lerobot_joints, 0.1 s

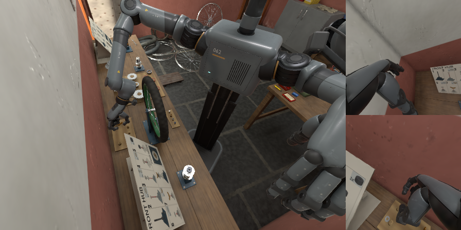R joints 85 93 -116 107 -127 26 -88, 519 -345 199, 7 27 -96, 90 -43 -5, 14, tips 18 25 107, 26 67 109, 6 44 75, -13 40 67. L joints 78 76 -34 111 82 -99 50, 560 233 641, 0 0 -100, -100 0 0, 96, tips 17 13 122, 29 -106 123, 6 -107 125, -18 -107 121. Torso joints 805. Base. Camera 757 111 892, -53 -32 -79, -56 83 5
{"right_j1.pos": 84.6, "right_j2.pos": 92.6, "right_j3.pos": -115.5, "right_j4.pos": 107.3, "right_j5.pos": -127.1, "right_j6.pos": 25.9, "right_j7.pos": -88.1, "right_grip.pos": 14, "right_thumb_x.pos": 17.5, "right_thumb_y.pos": 25.1, "right_thumb_z.pos": 107.5, "right_index_x.pos": 25.8, "right_index_y.pos": 67.2, "right_index_z.pos": 108.8, "right_middle_x.pos": 5.6, "right_middle_y.pos": 43.8, "right_middle_z.pos": 74.9, "right_ring_x.pos": -13.1, "right_ring_y.pos": 40.2, "right_ring_z.pos": 66.9, "left_j1.pos": 78.1, "left_j2.pos": 76.1, "left_j3.pos": -33.9, "left_j4.pos": 110.9, "left_j5.pos": 82.0, "left_j6.pos": -98.6, "left_j7.pos": 50.0, "left_grip.pos": 100, "left_thumb_x.pos": 16.9, "left_thumb_y.pos": 12.7, "left_thumb_z.pos": 121.9, "left_index_x.pos": 29.1, "left_index_y.pos": -106.0, "left_index_z.pos": 123.5, "left_middle_x.pos": 5.6, "left_middle_y.pos": -106.9, "left_middle_z.pos": 124.6, "left_ring_x.pos": -18.0, "left_ring_y.pos": -107.0, "left_ring_z.pos": 121.0, "t1.pos": 804.8, "forward.pos": 0.0, "left.pos": 0.0, "turn_left.pos": 0.0}

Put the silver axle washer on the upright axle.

{"right_j1.pos": 76.0, "right_j2.pos": 87.3, "right_j3.pos": -112.6, "right_j4.pos": 104.9, "right_j5.pos": -141.4, "right_j6.pos": 24.0, "right_j7.pos": -71.2, "right_grip.pos": 15, "right_thumb_x.pos": 17.3, "right_thumb_y.pos": 24.3, "right_thumb_z.pos": 107.2, "right_index_x.pos": 25.7, "right_index_y.pos": 67.7, "right_index_z.pos": 108.8, "right_middle_x.pos": 5.6, "right_middle_y.pos": 44.2, "right_middle_z.pos": 75.0, "right_ring_x.pos": -13.1, "right_ring_y.pos": 40.2, "right_ring_z.pos": 67.2, "left_j1.pos": 78.2, "left_j2.pos": 76.1, "left_j3.pos": -33.9, "left_j4.pos": 110.8, "left_j5.pos": 82.0, "left_j6.pos": -98.7, "left_j7.pos": 49.9, "left_grip.pos": 100, "left_thumb_x.pos": 16.9, "left_thumb_y.pos": 12.7, "left_thumb_z.pos": 121.9, "left_index_x.pos": 29.1, "left_index_y.pos": -106.0, "left_index_z.pos": 123.5, "left_middle_x.pos": 5.6, "left_middle_y.pos": -106.9, "left_middle_z.pos": 124.6, "left_ring_x.pos": -18.0, "left_ring_y.pos": -107.0, "left_ring_z.pos": 121.0, "t1.pos": 803.6, "forward.pos": -0.1, "left.pos": 0.0, "turn_left.pos": 0.0}
